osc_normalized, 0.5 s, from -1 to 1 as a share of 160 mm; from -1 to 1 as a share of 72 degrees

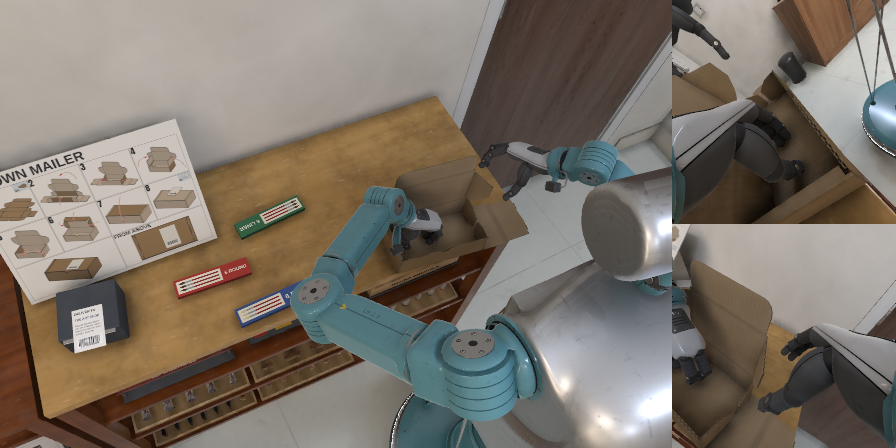R 452 -128 948, 10 38 -92, 99 8 14, 75, tips 15 2 125, 21 92 126, 4 92 125. L 434 54 817, 0 1 -100, 8 100 1, 36, tips 16 -19 124, 21 -71 124, 4 -69 124. Base. Camera -40 516 1964, 45 -23 -87, -40 -91 3

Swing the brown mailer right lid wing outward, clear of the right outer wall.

[0.042, 0.229, 0.003, 0.002, 0.003, 0.041, -0.66, 0.000, -0.015, -0.006, 0.000, 0.011, 0.000, 0.000, 0.014, 0.000, -0.004, 0.001, -0.003, 0.000, 0.000, 0.000, 0.56, -0.004, 0.047, 0.009, 0.004, -0.026, 0.008, 0.000, -0.018, 0.007, 0.000, 0.000, 0.000]
